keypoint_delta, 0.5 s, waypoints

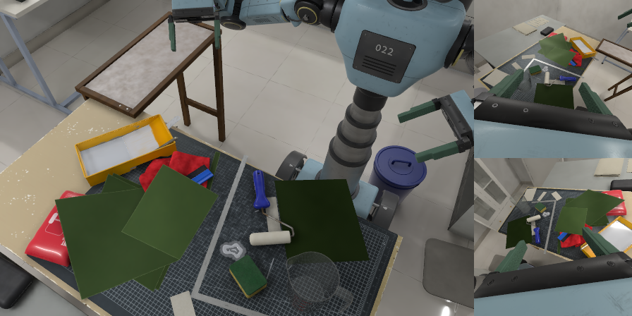R -117 623 863, 4 59 -80, -100 6 -1, 110. L 363 587 503, -87 49 -4, 1 12 99, 110. Camera 1762, 0 80 61, 100 0 0

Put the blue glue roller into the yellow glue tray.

R500554500 L500554500
